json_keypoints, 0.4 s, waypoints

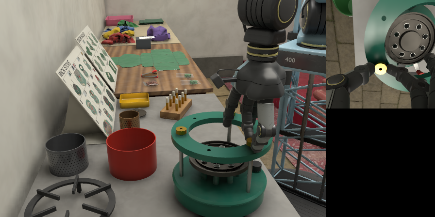R 719 96 202, 1 0 -100, -65 -76 0, 20, tips 0 -23 175, 30 96 176, 0 20 177, -30 94 176. Base. Camera 1301 381 540, -66 -64 -39, -68 73 -3
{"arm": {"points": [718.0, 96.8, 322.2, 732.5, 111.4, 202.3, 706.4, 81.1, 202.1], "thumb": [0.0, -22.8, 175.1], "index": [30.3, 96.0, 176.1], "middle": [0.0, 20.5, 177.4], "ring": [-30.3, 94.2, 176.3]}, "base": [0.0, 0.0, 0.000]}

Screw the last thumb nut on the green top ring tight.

{"arm": {"points": [718.6, 97.6, 322.5, 739.3, 102.9, 202.6, 699.6, 90.1, 202.4], "thumb": [0.0, -23.9, 175.1], "index": [30.3, 95.7, 176.3], "middle": [0.0, 21.5, 177.5], "ring": [-30.3, 94.8, 176.4]}}
